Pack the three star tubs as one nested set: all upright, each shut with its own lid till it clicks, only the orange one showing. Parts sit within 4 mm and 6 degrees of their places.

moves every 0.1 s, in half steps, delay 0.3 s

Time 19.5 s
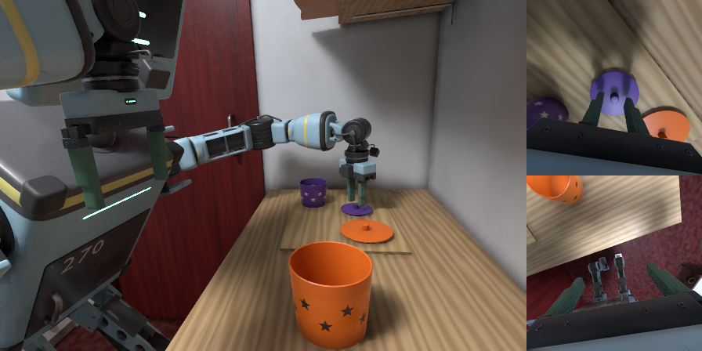C515 R454529344500600500468500405110e426498276 L564587461500600500537500407036e494531495

L500498500500500500464
hold
hold
hold
hold
hold
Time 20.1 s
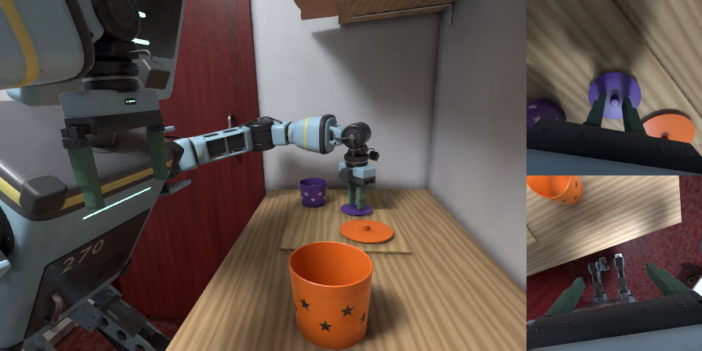C515 R454529344500600500468500405110e426498276 L564589461500600500537500407022e494532495

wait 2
L500476500
L497448501
L491424503
L479414508e488464511
L462416513e477466526
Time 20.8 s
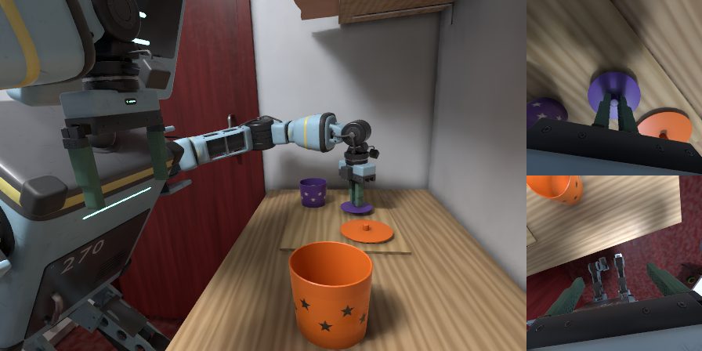C515 R454529344500600500468500405110e426498276 L564585461500600500537500407014e494532495

L448426519e469472538
L431450524
L419474529
L427496525
L444510518
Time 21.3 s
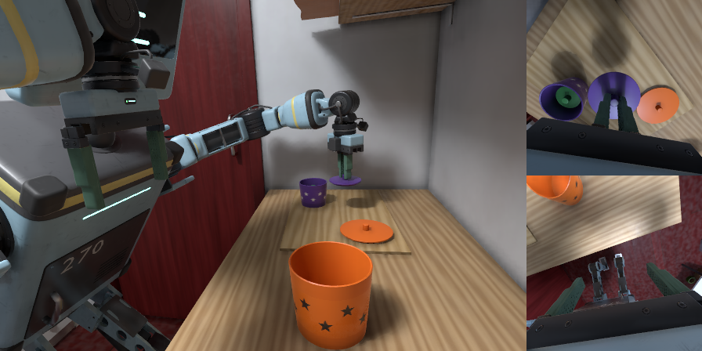C515 R454529344500600500468501405110e426498276 L555564464501600500537500407014e489523501

L470510509
L491504503
hold
hold
hold
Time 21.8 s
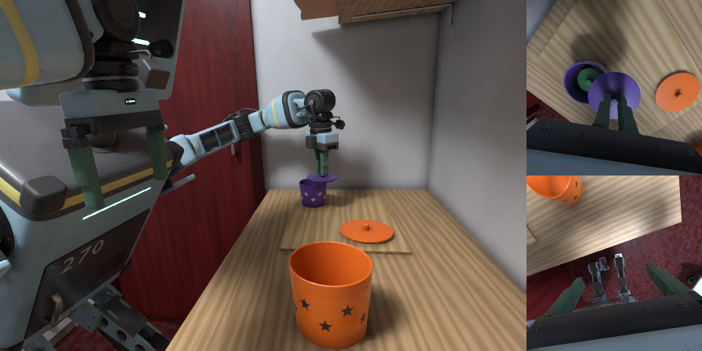C515 R454529344500600500468501405110e426498276 L540564469501600500537500407014e479526513

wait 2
L489504528
L478508556
L475514565
L477520558
L487524534
L496522511
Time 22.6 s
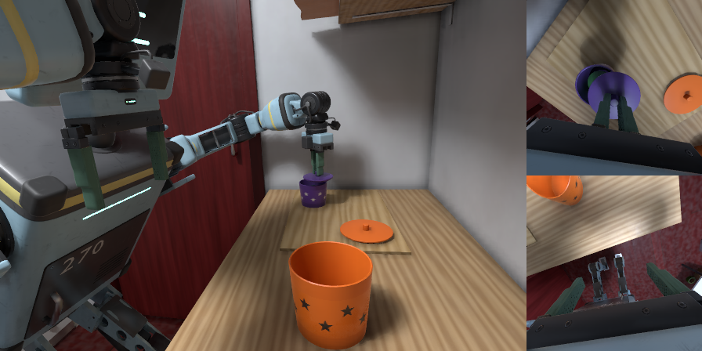C515 R454529344500600500468501405110e426498276 L537565476500600500537500407014e475528517

L500518500
L500516500
L500510500
hold
hold
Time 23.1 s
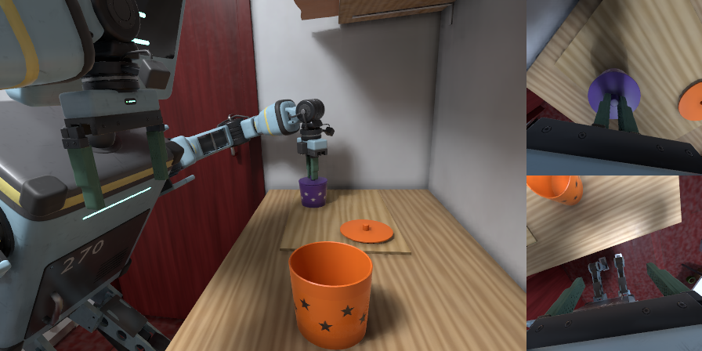C515 R454529344500600500468501405110e426498276 L535570482500600500537500407014e470532521

L500510500
L500514500
L500518500
L500520500
L500520500
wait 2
L500506500
L499492497
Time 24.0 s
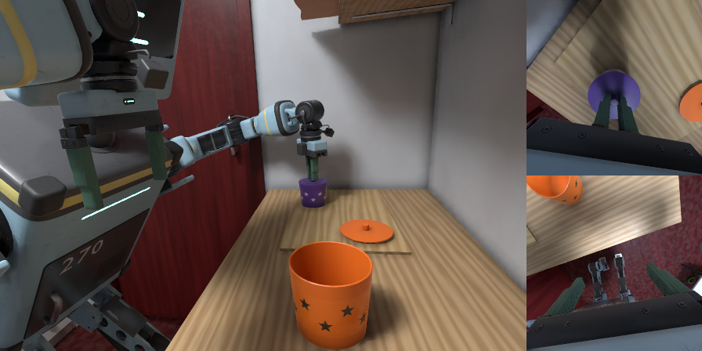C515 R453529344500600500468501405110e426498276 L535571482501600500537500407014e469532522

L498474480
L495458458e518474483
L492452434
L491450417
L492454409
L490458406
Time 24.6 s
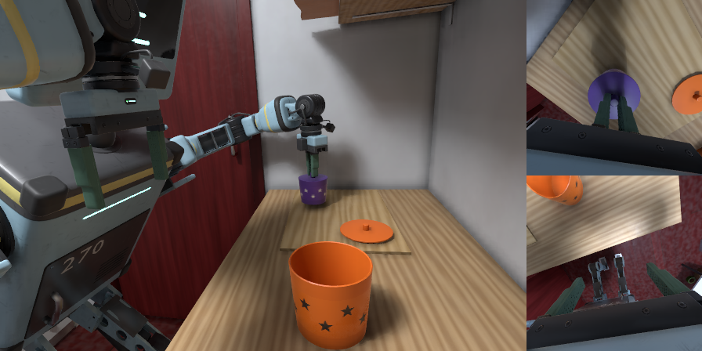C515 R454529344500600500468500405110e426498276 L534565476500600500538500407014e471530520

L489460404
L490462402e539460443
L490466402e536460442
L490466402500500500500e535464438
L490468402e534468433
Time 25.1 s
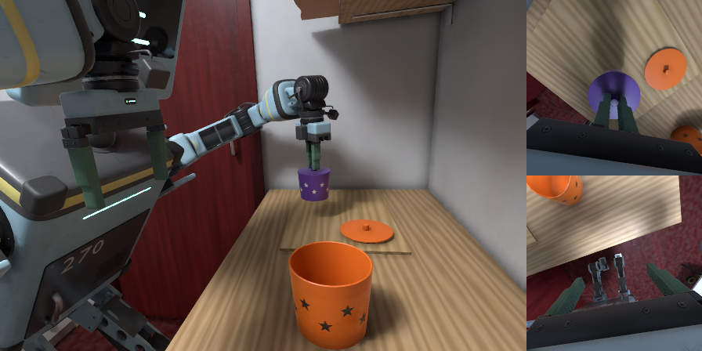C515 R454529344500600500468500405110e426498276 L532553451500600500537500407014e482522509

L490470402e529466430
L490472400
L490474400
L490478400
L489480398
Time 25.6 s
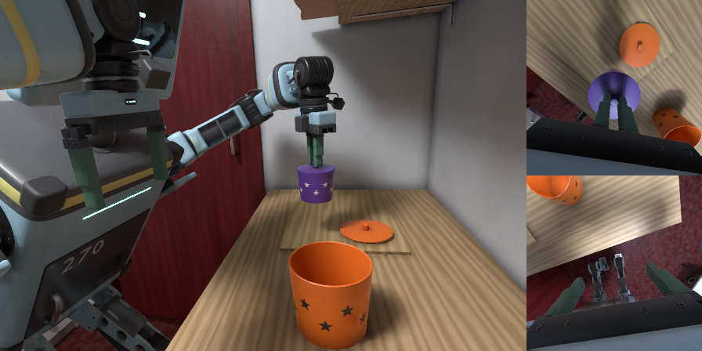C515 R454529344500600500468500405110e426498276 L529545424500600500537500407014e491512491

L489482398e512474411
L489482398e504472409
L489484398
L490490396
L490494396
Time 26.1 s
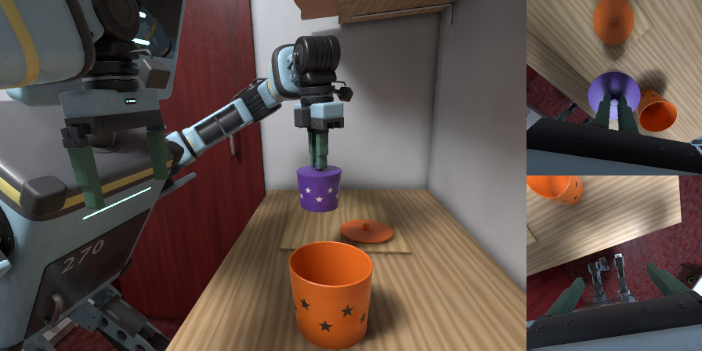C515 R454529344500600500468500405110e426498276 L526539396500600500537500407014e497505468

L490494396
L491496398
L490500400
L492504413
L494504435
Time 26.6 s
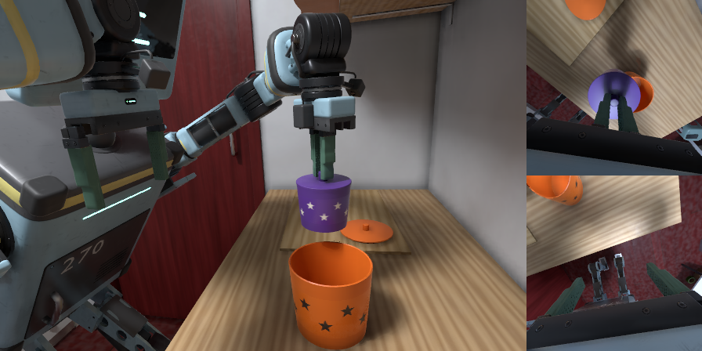C515 R454529344500600500468500405110e426498276 L523537368499600500537500407014e496502441

L497502465
hold
hold
hold
hold
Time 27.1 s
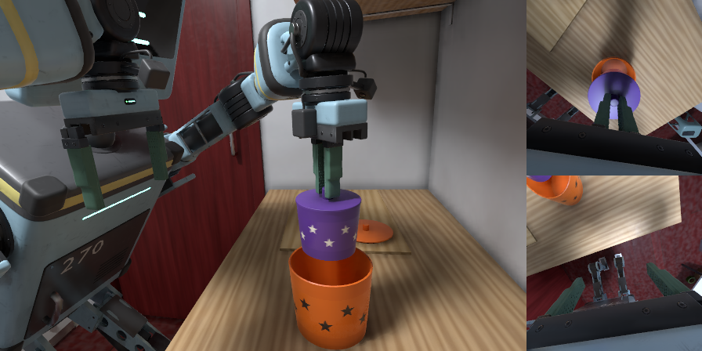C515 R454529344500600500468500405110e426498276 L521538350500600500537500407014e489504418

hold
hold
L501520503
L501546503
L501570503e522522524
L499582502
